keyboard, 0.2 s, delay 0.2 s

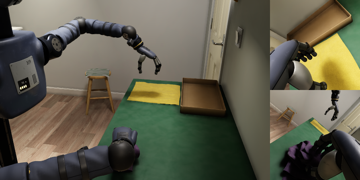R -44 506 691, 1 87 50, 0 -50 87, 37, tips 15 21 124, 21 73 125, 4 73 125, -13 73 122, -28 75 110. L 75 417 1240, 0 100 0, -99 0 10, 67, tips 15 -6 124, 21 -87 125, 4 -87 125, -13 -88 121, -28 -90 109. Base. Camera 1360, 0 39 92, 100 -1 0

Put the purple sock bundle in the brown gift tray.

R> r21 s10 z24 thumb 0 -4 0 index 0 4 0 middle 0 4 0 ring 0 5 0 little 1 3 -1 L> x1
